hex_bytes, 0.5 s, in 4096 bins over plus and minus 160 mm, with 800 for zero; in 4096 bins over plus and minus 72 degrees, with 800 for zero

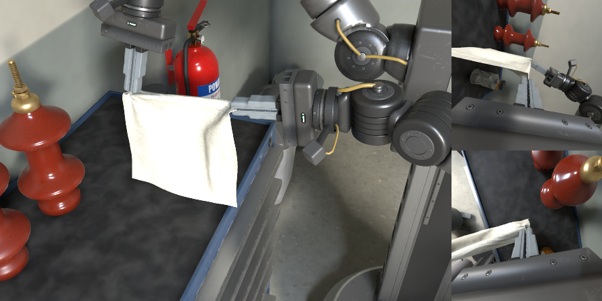R -173 408 701, -22 96 -19, -92 -14 38, 2. L 8 414 632, -94 12 32, -11 -99 4, 2. Camera 656, -2 62 78, 100 4 0

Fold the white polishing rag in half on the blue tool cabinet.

80181B7547F480F7D9FF57A189B7E5800800800FFF
